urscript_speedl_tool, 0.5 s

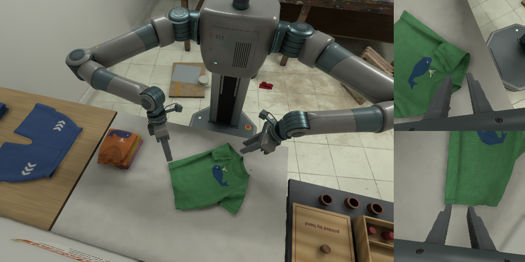R -133 779 362, 12 91 -41, 25 -43 -87, 32. L 188 783 398, -46 88 13, 41 8 91, 31. Base. Camera 875, -2 85 52, 100 2 0

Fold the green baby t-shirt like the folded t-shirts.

speedl(in_tool([-0.004, 0.089, 0.013, 0.31, -0.01, 0.03]), a=5) # right
rq_move(183) # right
speedl(in_tool([-0.023, -0.068, -0.036, 0.07, -0.35, -0.49]), a=5) # left
rq_move(187) # left
set_base([0.000, 0.000, 0.000])
